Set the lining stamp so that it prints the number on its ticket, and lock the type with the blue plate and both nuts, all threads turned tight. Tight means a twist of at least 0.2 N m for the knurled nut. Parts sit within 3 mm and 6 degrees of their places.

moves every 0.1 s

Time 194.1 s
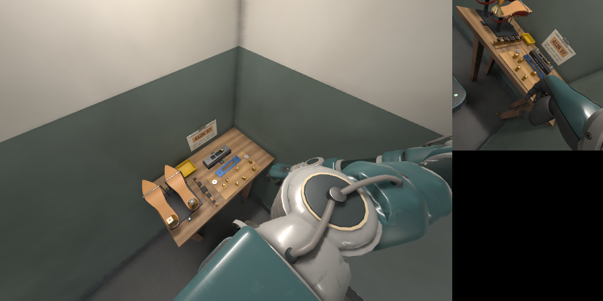C555 R554669320500600500411500546013t515527625i515567626m506544575r490540566l478539559e610553279 E458555

R499500501500500500500
hold
hold
hold
B500504500
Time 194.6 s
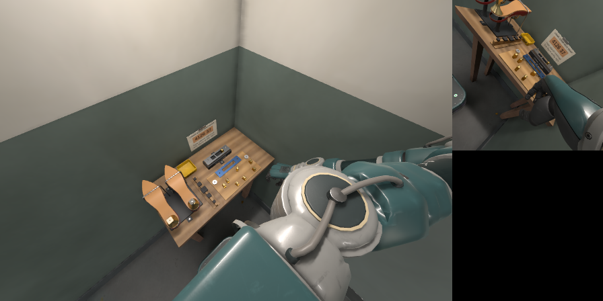C555 R554669320500600500411500546014t515527625i515567626m506544575r490540566l478539559e610553279 E458555

B500515500
R498499499 B500528500
B500535499
B500529499
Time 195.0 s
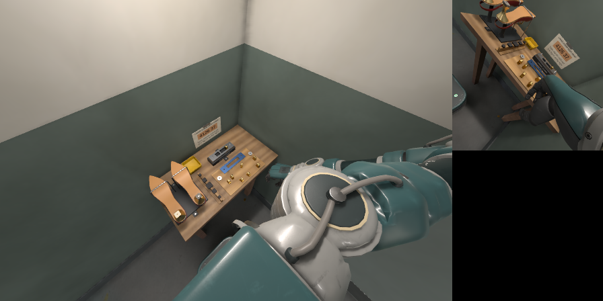C555 R554668319500600500411500546014t515527625i515567626m506544575r490540566l478539559e611553280 E458555

B500515500
hold
hold
hold
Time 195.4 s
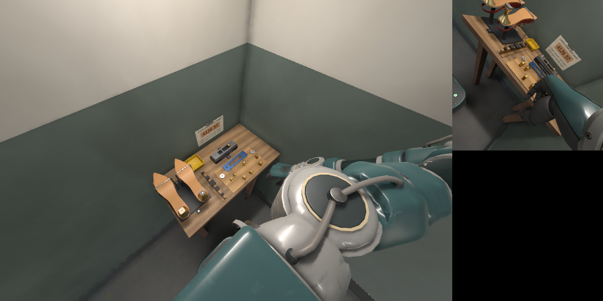C555 R555669320499600500411500546014t515527625i515567626m506544575r490540566l478539559e609553279 E458555

hold
hold
hold
hold
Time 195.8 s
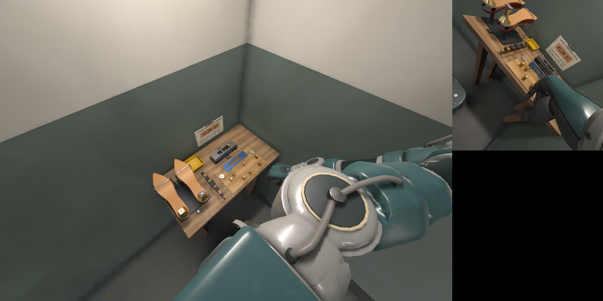C555 R554669320500600500411500546014t515527625i515567626m506544575r490540566l478539559e610553279 E458555

hold
hold
hold
R499500499
R499503499e500504500
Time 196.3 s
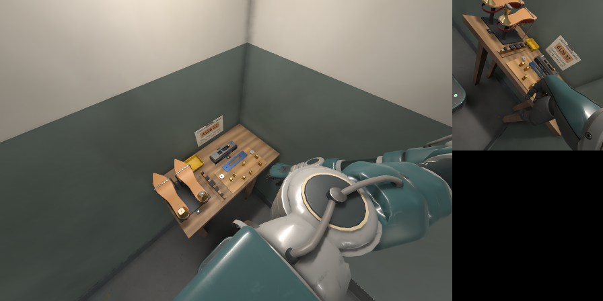C555 R554669320500600500411500546014t515527625i515567626m506544575r490540566l478539559e610553279 E458555

R499507500e500509500
R499511500e500513501
R499514500e500516500
R499518499e500519500
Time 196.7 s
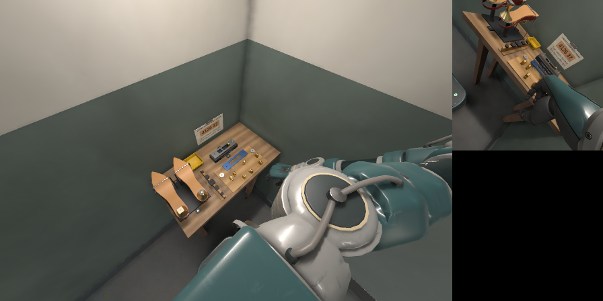C555 R555669320500600500411500546014t515527625i515567626m506544575r490540566l478539559e610553279 E458555

R499521500e500522500
R499524500e500525501
R498527500e500528501
R499529500e500530501
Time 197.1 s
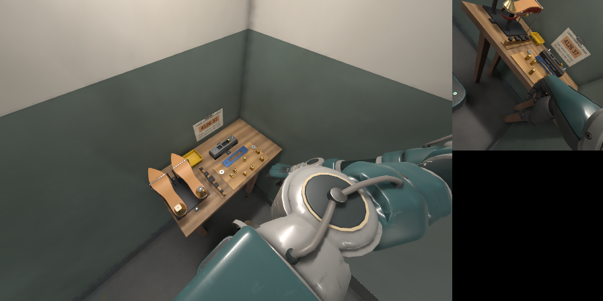C555 R554669320500600500411500546014t515527625i515567626m506544575r490540566l478539559e610553279 E458555

R499527500e500528500
R499523500e500524500
R499521499e500522500
R499521499e500522501
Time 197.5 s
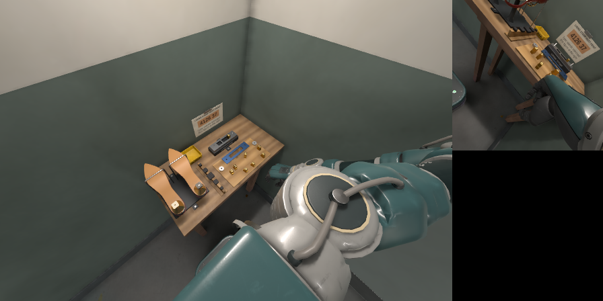C555 R554670320500600500411500546014t515527625i515567626m506544575r490540566l478539559e610554279 E458555

R499522499e500523500
R499523500e500523501
R499523500e500523501
R499522500e500524499
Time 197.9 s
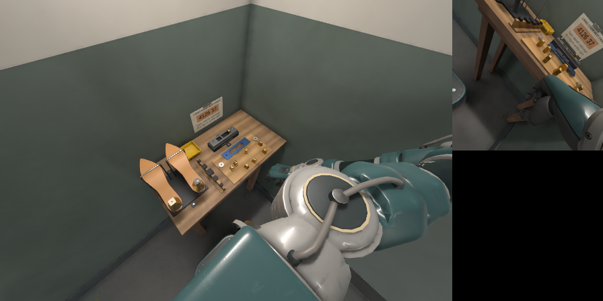C555 R554670320500600500411500546014t515527625i515567626m506544575r490540566l478539559e610554280 E458555

R499522500e500523500
R499521500e500523499
R500521499e500522500
R499522499e500523500
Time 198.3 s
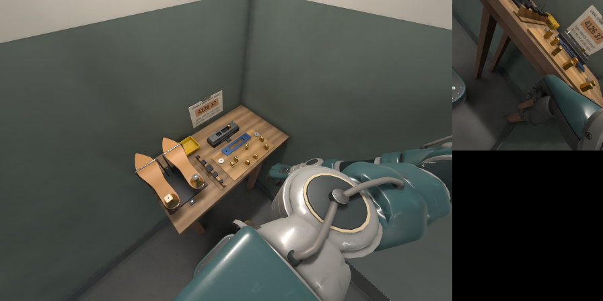C555 R555670320500600500411500546014t515527625i515567626m506544575r490540566l478539559e610554279 E458555

R499523500e499523502
R499522500e500524500
R499522500e500524500
R499523499e500525500
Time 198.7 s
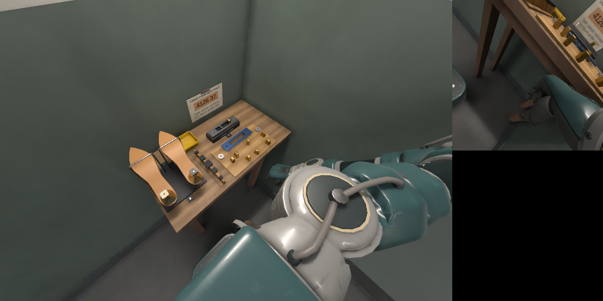C555 R555670320500600500411500546014t515527625i515567626m506544575r490540566l478539559e610554279 E458555

R499524500e500525500
R499523500e500525500
R499522500e500524500
R500523500e500524501
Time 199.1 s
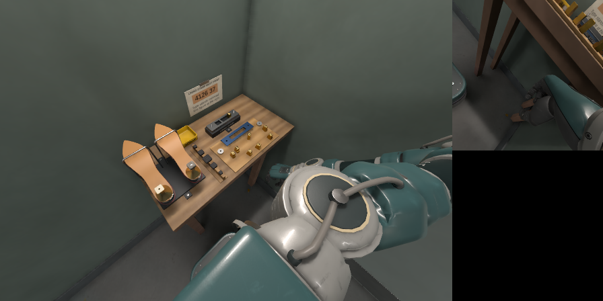C555 R554670320500600500411500546014t515527625i515567626m506544575r490540566l478539559e610554279 E458555

R500525500e500525501
R499525500e500525501
R499523500e500525499
R499521499e500524499
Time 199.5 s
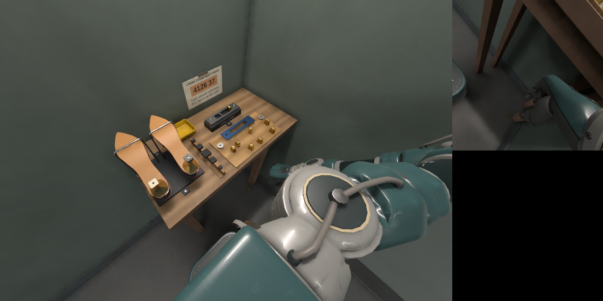C555 R555670320500600500411500546014t515527625i515567626m506544575r490540566l478539559e610554279 E458555

R499521499e500523499
R499521500e500523500
R499522500e500524500
R500521500e500523500
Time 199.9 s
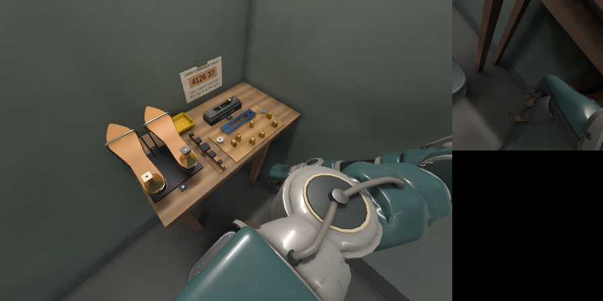C555 R555670320500600500411500546014t515527625i515567626m506544575r490540566l478539559e610554279 E458555

R500519500e500520501
R499515500e500516501
R499511499e500513500
R499507499
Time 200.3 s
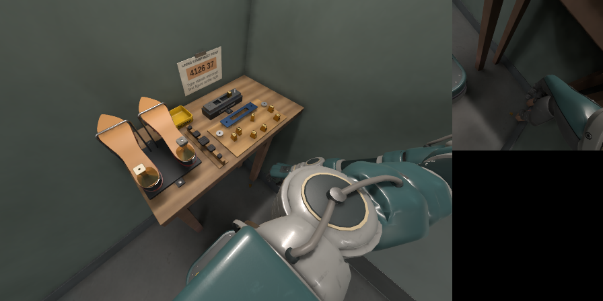C555 R555669320500600500411500546014t515527625i515567626m506544575r490540566l478539559e610553279 E458555

R499504500
hold
hold
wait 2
R499502500e500504500
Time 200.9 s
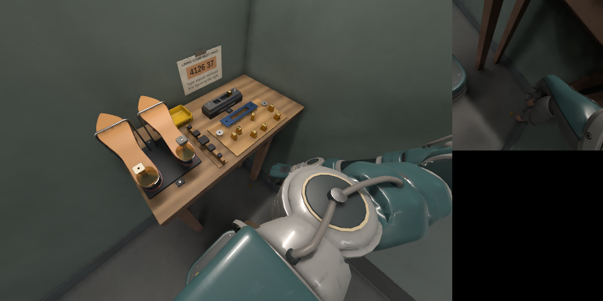C555 R555669320500600500411500546014t515527625i515567626m506544575r490540566l478539559e610553279 E458555

R499505500e500507500
R500509500e500510500
R500512499e500513500
R499516499e500517500
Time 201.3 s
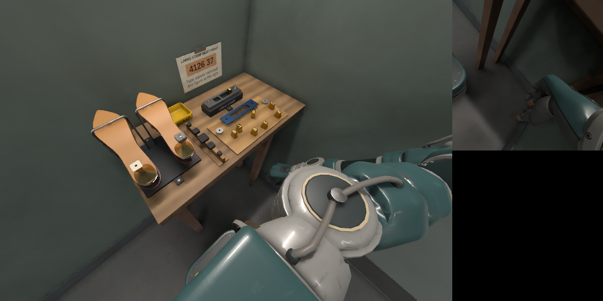C555 R555669320500600500411500546014t515527625i515567626m506544575r490540566l478539559e610553279 E458555

R499519500e500520500
R499522500e500523500
R499523500e500524500
R499523500e500524502
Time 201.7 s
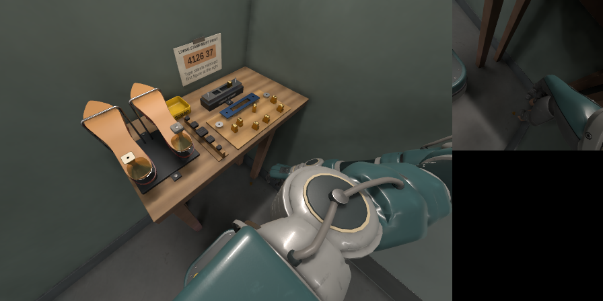C555 R555670320500600500411500546014t515527625i515567626m506544575r490540566l478539559e610554279 E458555

R500522500e500523500
R500522500e500523500
R500521500e500523500
R499522500e500524500
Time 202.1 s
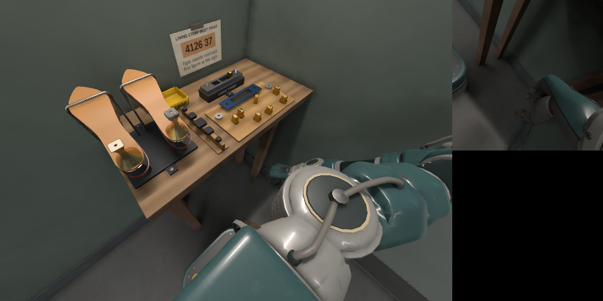C555 R555670320500600500411500546014t515527625i515567626m506544575r490540566l478539559e610554279 E458555

R499524500e500525501
R499524500e500525500
R500523500e500524500
R500522499e500523501
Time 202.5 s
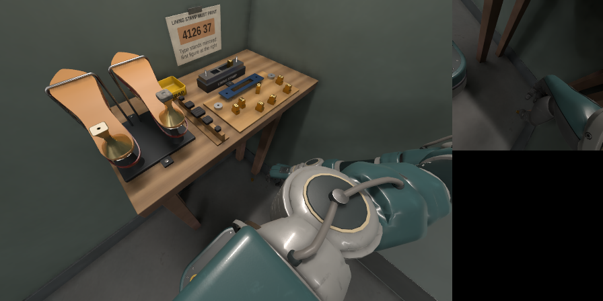C555 R555670320500600500411500546014t515527625i515567626m506544575r490540566l478539559e610554279 E458555

R500523499e500523501
R499524500e500524501
R499524500e500525501
R499522500e500525499
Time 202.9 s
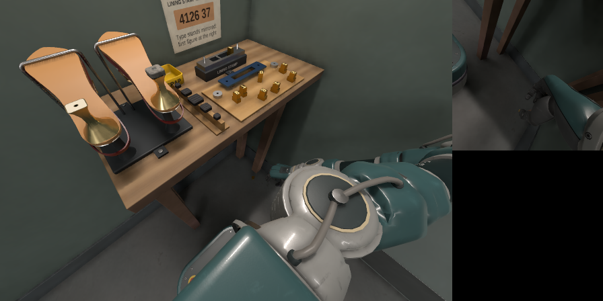C555 R555670320500600500411500546014t515527625i515567626m506544575r490540566l478539559e610554280 E458555

R500522500e500525499
R500523500e500524501
R500525500e499525502
R499523500e500525499
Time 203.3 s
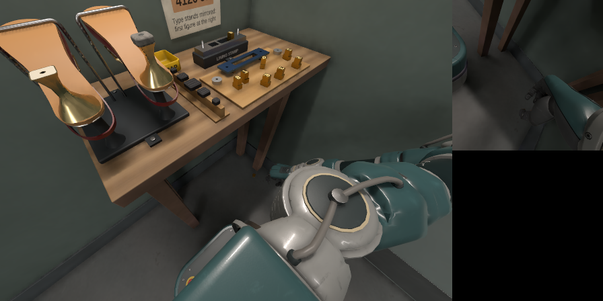C555 R555670320500600500411500546014t515527625i515567626m506544575r490540566l478539559e610554280 E458555

R499521500e500524498
R499520500e500522499
R500522500e499522502
R500522500e500523500
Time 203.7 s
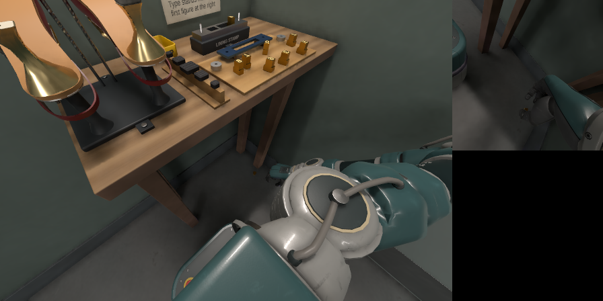C555 R555670320500600500411500546014t515527625i515567626m506544575r490540566l478539559e610554280 E458555

R500522499e500524499
R499522500e500523501
R499523500e500524501
R500523500e500525499
